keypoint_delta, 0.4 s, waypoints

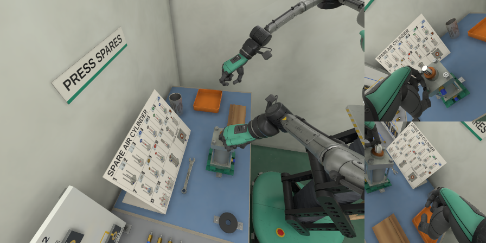R 173 500 656, 0 100 -1, -98 0 -18, 8, tips 17 30 106, 18 64 108, 6 44 74, -10 40 66, -21 39 60. L 127 543 355, 0 100 1, 95 1 -32, 2, tips 16 -34 106, 19 -59 108, 7 -45 63, -10 -42 56, -22 -42 51. Base. Camera 729, -7 74 67, 100 10 0

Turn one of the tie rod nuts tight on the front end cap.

R500501501495500499503500500t500500500i500500500m500499500r500500500l500500499 L501500501504500499495500502t500502500i500498501m500500500r501501501l500501500 B500500500
